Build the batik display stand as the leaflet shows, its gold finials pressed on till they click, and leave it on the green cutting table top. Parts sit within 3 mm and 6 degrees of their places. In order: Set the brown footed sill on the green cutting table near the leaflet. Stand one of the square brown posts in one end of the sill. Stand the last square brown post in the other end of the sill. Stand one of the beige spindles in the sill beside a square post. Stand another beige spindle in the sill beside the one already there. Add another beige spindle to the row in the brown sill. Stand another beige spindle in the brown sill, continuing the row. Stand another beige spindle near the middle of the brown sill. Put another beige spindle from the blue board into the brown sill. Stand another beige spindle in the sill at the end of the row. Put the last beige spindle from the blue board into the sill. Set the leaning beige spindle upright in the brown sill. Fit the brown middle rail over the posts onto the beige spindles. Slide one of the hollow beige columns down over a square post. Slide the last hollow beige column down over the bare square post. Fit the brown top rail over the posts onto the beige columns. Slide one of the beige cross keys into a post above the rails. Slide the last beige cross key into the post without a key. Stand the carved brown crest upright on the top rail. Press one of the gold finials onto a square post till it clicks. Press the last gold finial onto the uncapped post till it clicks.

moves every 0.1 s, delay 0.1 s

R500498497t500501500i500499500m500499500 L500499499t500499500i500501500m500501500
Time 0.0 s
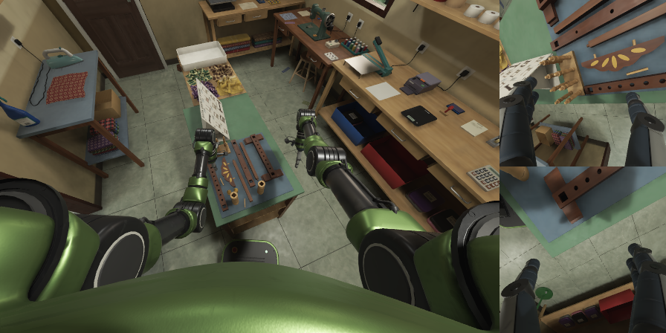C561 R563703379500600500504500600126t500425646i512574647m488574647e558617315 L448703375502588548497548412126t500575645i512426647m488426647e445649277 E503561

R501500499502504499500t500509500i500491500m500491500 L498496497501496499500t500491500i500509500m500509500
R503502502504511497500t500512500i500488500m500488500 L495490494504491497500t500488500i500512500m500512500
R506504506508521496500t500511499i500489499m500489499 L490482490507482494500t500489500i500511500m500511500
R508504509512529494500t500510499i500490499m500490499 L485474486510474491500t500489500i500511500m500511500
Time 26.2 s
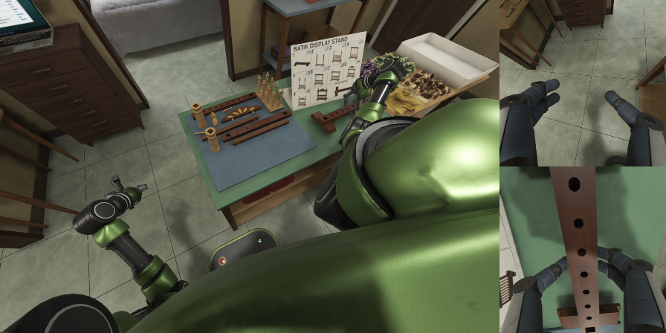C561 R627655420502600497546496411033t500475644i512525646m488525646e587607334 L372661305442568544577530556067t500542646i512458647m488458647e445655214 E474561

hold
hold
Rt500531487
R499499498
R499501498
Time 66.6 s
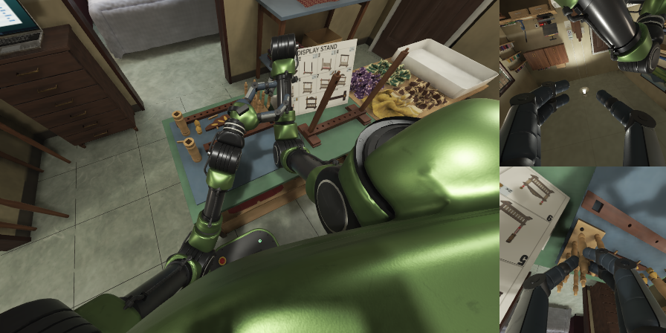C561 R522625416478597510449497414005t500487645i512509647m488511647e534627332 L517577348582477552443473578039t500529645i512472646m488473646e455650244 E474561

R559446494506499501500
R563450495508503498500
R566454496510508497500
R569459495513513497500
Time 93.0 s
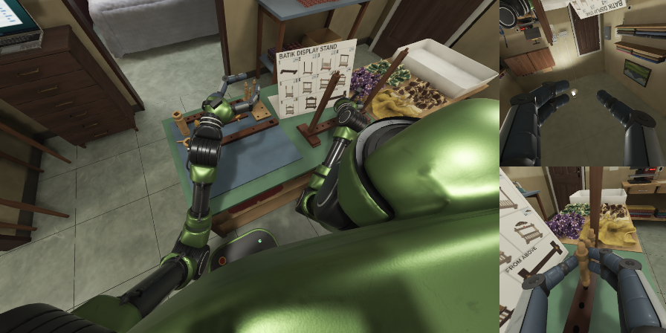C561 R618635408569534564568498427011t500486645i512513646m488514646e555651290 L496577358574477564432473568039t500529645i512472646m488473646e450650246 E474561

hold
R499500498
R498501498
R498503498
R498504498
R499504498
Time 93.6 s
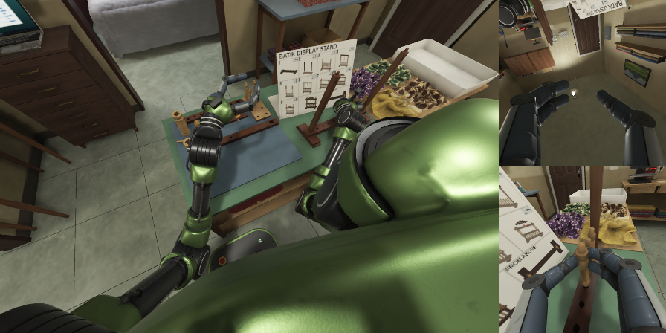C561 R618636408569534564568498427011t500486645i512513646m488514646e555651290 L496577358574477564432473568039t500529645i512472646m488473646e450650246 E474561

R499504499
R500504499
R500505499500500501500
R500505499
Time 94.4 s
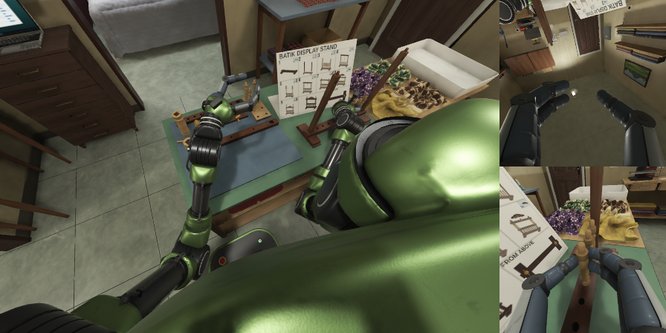C561 R618640408569535563568498427011t500486645i512513646m488514646e554651289 L496577358574477564432473568039t500529645i512472646m488473646e450650246 E474561

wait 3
R499500499
Rt500508497i500492497m500493497
R499500498t500503499i500497499m500498499
R499499498t500499500i500501500m500501500
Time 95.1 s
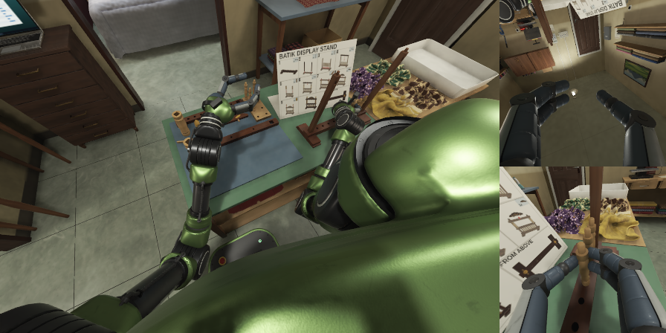C561 R618640408568536563568499427011t500486645i512514646m488514646e554651289 L496577358574477564432473568039t500529645i512472646m488473646e450650246 E474561

R498499498t500498500i500502500m500502500
R497498497t500497500i500503500m500503500
R491494491t500496500i500504500m500504500
R484490484500500501500t500488500i500512500m500512500
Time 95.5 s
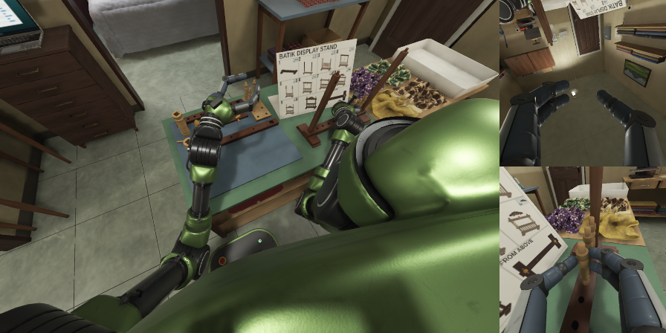C561 R618640408568536563568499427016t500483645i512516647m488517646e554651289 L496577358574477564432473568039t500529645i512472646m488473646e450650246 E474561

R480486480499499505500t500487500i500513500m500512500
R479485480498499510500
R482482486496499521500
R483478493494498531500 L500500499
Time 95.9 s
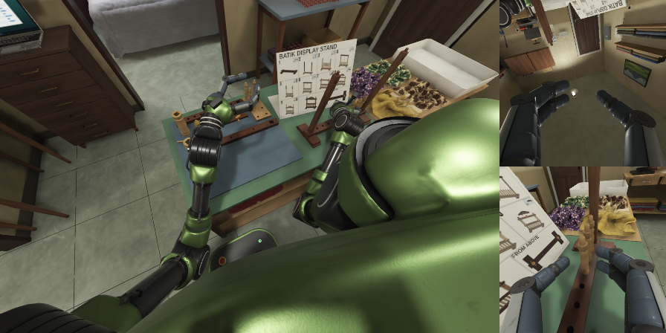C561 R612637403566540564569501428040t500471645i512528647m488528646e552652285 L496577358574477564432473568039t500529645i512472646m488473646e450650246 E474561

R482470502493498538500
R477463508492497541500
R471454516491498542500
R464447521490499541500
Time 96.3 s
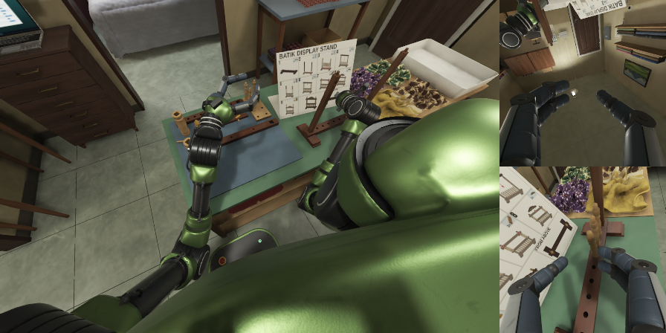C561 R606630402545565561566522428043t500469645i512530647m488530646e559649295 L496577358574477564432473568039t500529645i512472646m488473646e450650246 E474561

R458442525490500537500
R452442527491501531500
R447445526494503524500
R441449525497504517500
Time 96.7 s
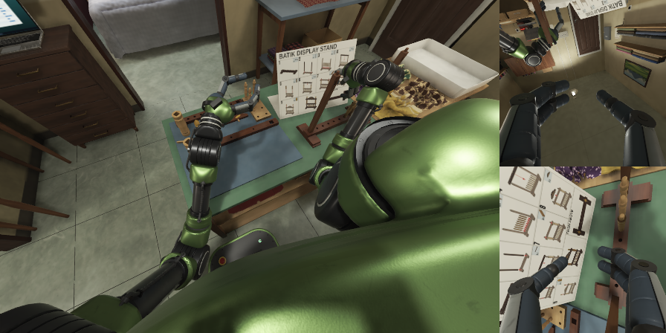C561 R593613410512584552553539425043t500469645i512530647m488530646e568636315 L496577358574477564432473568039t500529645i512472646m488473646e450650246 E474561

R434457520501504511500
R428466517503504506500
R424478514
R422488514
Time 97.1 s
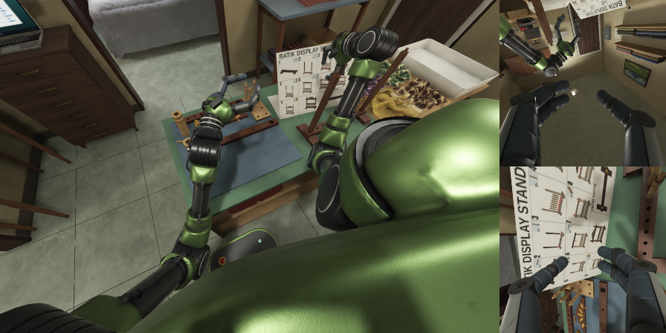C561 R572599417501586551543545422043t500469645i512530647m488530646e563628327 L496577358574477564432473568039t500529645i512472646m488473646e450650245 E474561

R421499516499499500500
R422508518496498499500
R423515520493496498500
R425521522490494497500
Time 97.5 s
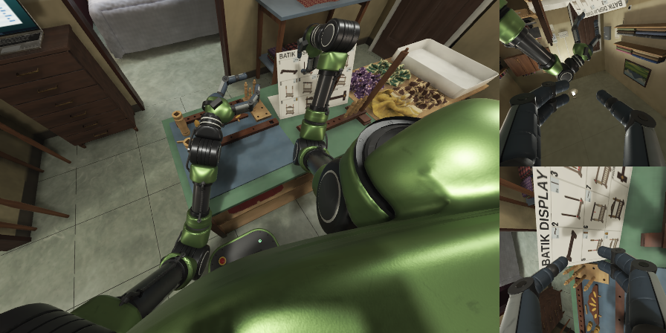C561 R547597423500586550543545422043t500469645i512530647m488530646e549627332 L496577358574477564432473568039t500529645i512472646m488473646e451650245 E474561

R428527525487491496500
R433532528484488495500
R440538530480484494500
R448541530477481494500
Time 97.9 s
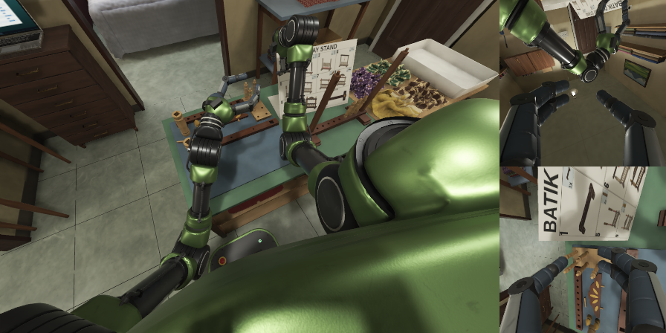C561 R523606431501593538551532420043t500469645i512530647m488530646e536622336 L496577358574477564432473568039t500529645i512472646m488473646e451650245 E474561

R461542524475481496500
R474540517476482498500
R487535509481488500500
R495528503487493501500
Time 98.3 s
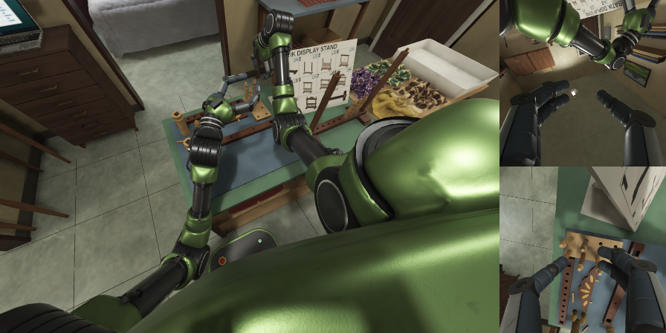C561 R509620439501599511568507427043t500469645i512530647m488530646e531609345 L496577358573477564432473568039t500529645i512472646m488473646e451650245 E474561

R499518500
hold
R499502499500499501500
hold
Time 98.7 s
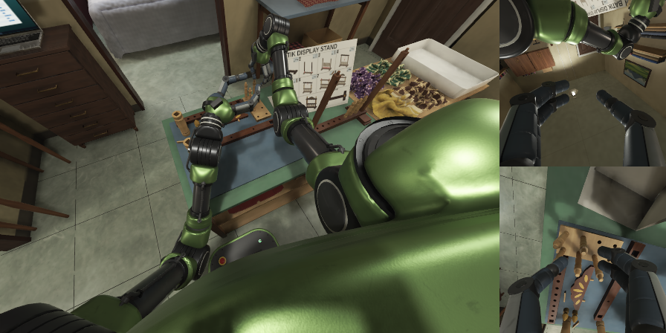C561 R507628440501600500572500431043t500469645i512530647m488530646e531604348 L496577357574477564432473568039t500529645i512472646m488473646e451650245 E474561

hold
hold
R500503498t500504501i500495500m500496501
R500509498
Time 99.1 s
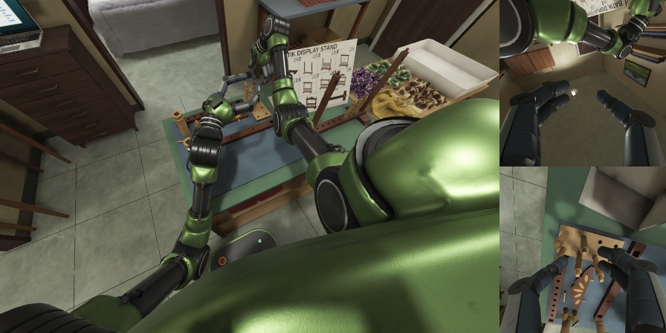C561 R507628440500600500573500432043t500469645i512530647m488530646e531604348 L496577357574477564432473568039t500529645i512472646m488473646e451650245 E474561

R500515498t500505500i500495500m500496500
R500519498t500506500i500495500m500494500
R500520498t500506500i500495500m500494500
R500519498t500505500i500495500m500495500
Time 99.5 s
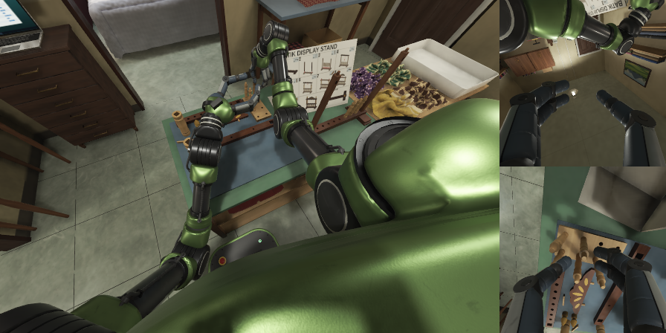C561 R507633440500600500573500432030t500476646i512523647m488524647e531606347 L496577357574477564432473568039t500529645i512472646m488473646e451650245 E474561

R500514498t500506500i500495500m500495500
R500509499t500506500i500495500m500495500
R500505499t500506500i500495500m500495500
Rt500506500i500495500m500495500
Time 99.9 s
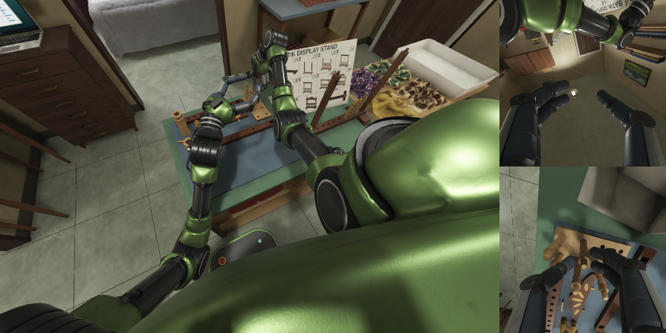C561 R507638439500600500573500432017t500483646i512518647m488518647e531608346 L496577357574477564432473568039t500529645i512472646m488473646e451650245 E474561

Rt500506500i500495500m500495500
Rt500506500i500495500m500495500
Rt500501500i500495500m500499500
Rt500502499i500499499m500498499
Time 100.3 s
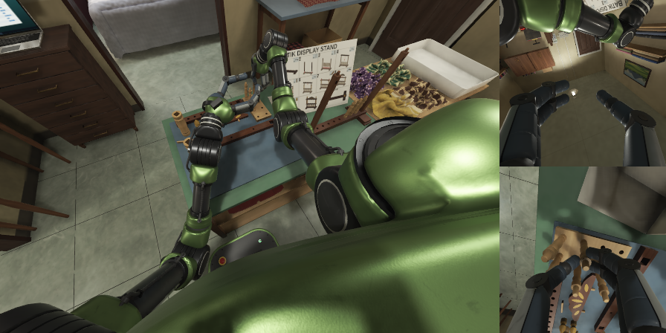C561 R507638440500600500573500432008t500488646i512513647m488514647e531609346 L496577357574477564432473568039t500529645i512472646m488473646e451650245 E474561

Rt500507497i500496498m500494498
Rt500512495i500493497m500490497
Rt500514493i500491496m500488495
Ri500491496
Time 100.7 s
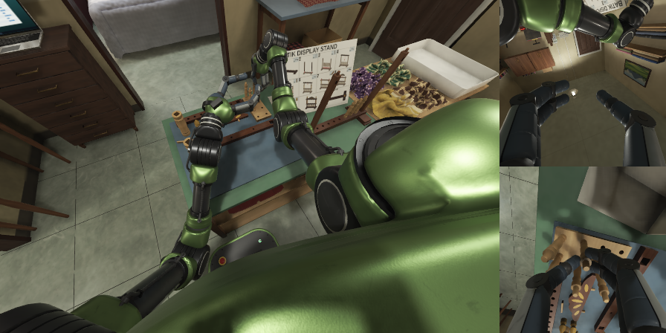C561 R507638440500600500573500432006t500489645i512511646m488514647e531609345 L496577357574477564432473568039t500529645i512472646m488473646e451650245 E474561

R499493498t500513494m500488495
R499484498t500512495
R499475498501498499500i500492497
R499470498503494497500
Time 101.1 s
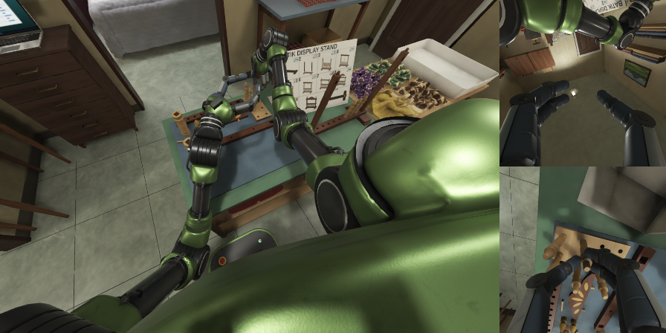C561 R507636439500600500573500432005t500490645i512511646m488514647e531608346 L496577357574477564432473568039t500529645i512472646m488473646e451650245 E474561

R502463493505488496500
R506452484507482495500
R515444473507483497500
R525442464506490501500
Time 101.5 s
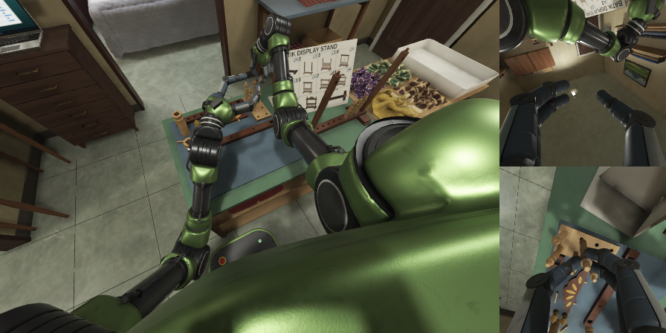C561 R508624437504600506582500442005t500490645i512511646m488514647e531606347 L496577357574477564432473568039t500529645i512472646m488473646e451650245 E474561

R537445458505501504500
R546450456504510506500
R553456458507515506500
R559461463511517505500
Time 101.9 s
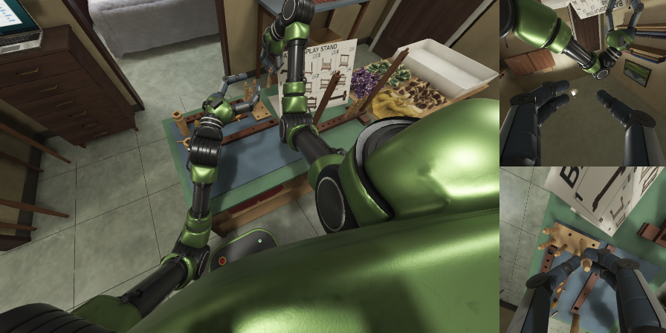C561 R520606425500599513581508442005t500490645i512511646m488514647e537611345 L496577357574477564432473569039t500529645i512472646m488473646e451650245 E474561

R565467470515517502500
R571472477518516500500
R574478483518515498500
R577484487517513498500
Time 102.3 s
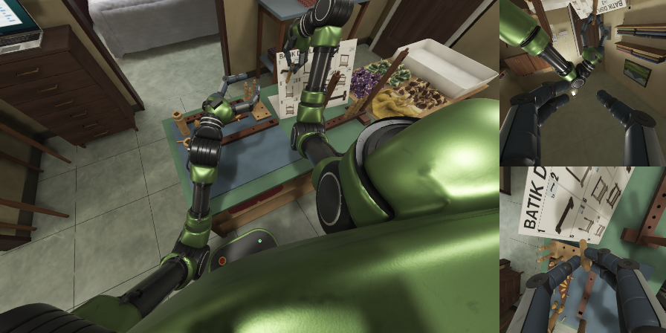C561 R541596417501595530569521431005t500490645i512511646m488514647e547617341 L496577358574477564432473568039t500529645i512472646m488473646e451650245 E474561

R577492490511512499500
R578500493505511501500
R576511493497512504500
R574521492490513506500
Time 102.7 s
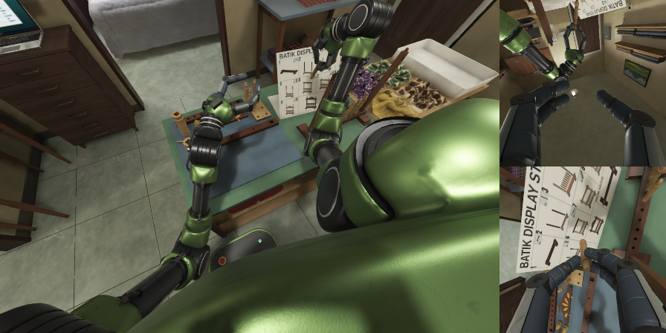C561 R567593414506591541559530425005t500490645i512511646m488514647e560621336 L496577358574477564432473568039t500529645i512472646m488473646e450650245 E474561

R571529489485515508500
R568536487481517509500
R565542485480519509500m500487495
R561546485479521508500
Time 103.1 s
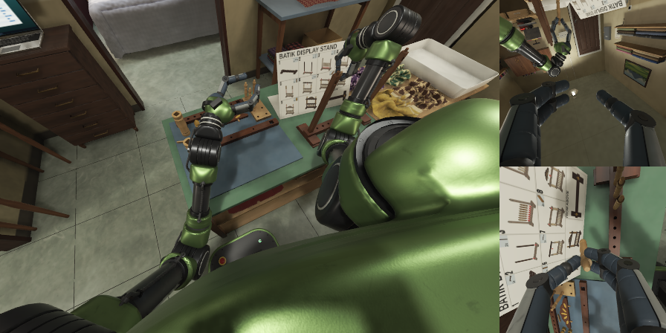C561 R590604411503597524543520412005t500490645i512511646m488514647e572619333 L496577358574477564432473568039t500529645i512472646m488473646e450650245 E474561

R555550486479522506500
R547552488481522503500
R534550492485519500500
R521542495490513498500
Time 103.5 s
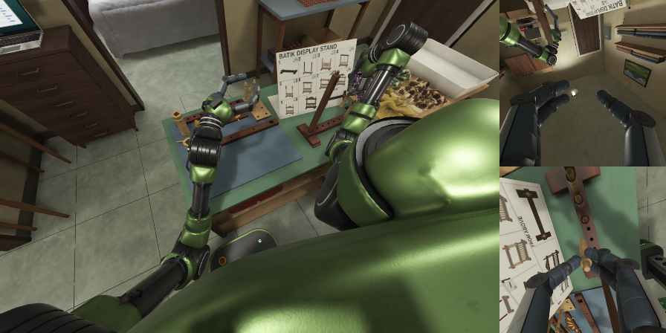C561 R608620407499600500520501402005t500490645i512511646m488514647e578618331 L496577358574477564432473568039t500529645i512472646m488473646e450650245 E474561

R509529498
R503515498
R500505499
R499501498500500499500
